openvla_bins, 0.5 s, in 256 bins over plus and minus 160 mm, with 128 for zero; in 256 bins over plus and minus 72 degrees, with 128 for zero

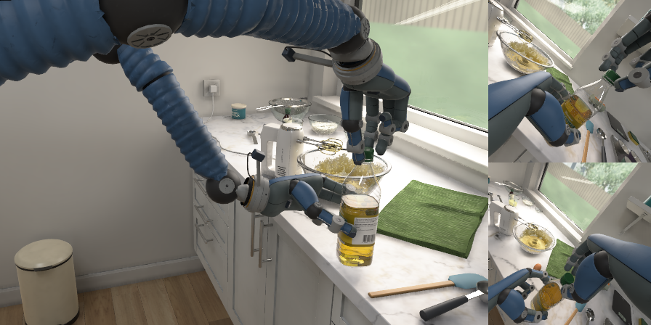R 268 -32 1009, 8 90 43, 68 -36 63, 42, tips 26 41 198, 42 108 200, 12 108 200, -18 65 106. L 256 131 1072, 80 50 -34, -52 28 -81, 78, tips 26 -22 198, 41 -125 200, 11 -127 199, -19 -69 90. Camera 580, 2 -94 -33

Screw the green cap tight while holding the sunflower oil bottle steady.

127 131 128 128 135 131 49 128 127 128 128 121 128 128 121 128 128 128 128 128 128 128 128 128 128 106 127 128 128 128 128 128 128 128 128 128 128 128
